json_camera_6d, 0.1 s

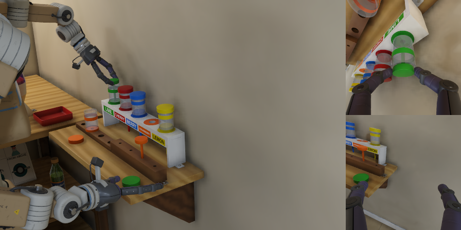R -93 172 1298, 64 -10 76, 77 4 -64, 126, tips 0 -74 146, 0 74 147. L -219 -129 1865, 65 74 16, 19 -37 91, 36, tips 0 26 146, 0 -26 146. Base. Camera 741, -4 -93 -36
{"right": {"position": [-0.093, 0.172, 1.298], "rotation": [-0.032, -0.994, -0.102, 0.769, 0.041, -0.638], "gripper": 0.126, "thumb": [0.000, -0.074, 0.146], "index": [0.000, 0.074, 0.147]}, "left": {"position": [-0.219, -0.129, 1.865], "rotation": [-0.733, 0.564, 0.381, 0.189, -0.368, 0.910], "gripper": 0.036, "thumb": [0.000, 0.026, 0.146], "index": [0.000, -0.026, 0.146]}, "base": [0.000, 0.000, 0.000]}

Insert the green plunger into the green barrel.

{"right": {"position": [-0.094, 0.172, 1.298], "rotation": [-0.032, -0.994, -0.102, 0.769, 0.041, -0.638], "gripper": 0.126, "thumb": [0.000, -0.074, 0.146], "index": [0.000, 0.074, 0.147]}, "left": {"position": [-0.219, -0.129, 1.865], "rotation": [-0.733, 0.564, 0.381, 0.189, -0.368, 0.910], "gripper": 0.041, "thumb": [0.000, 0.030, 0.146], "index": [0.000, -0.030, 0.146]}, "base": [0.000, 0.000, 0.000]}
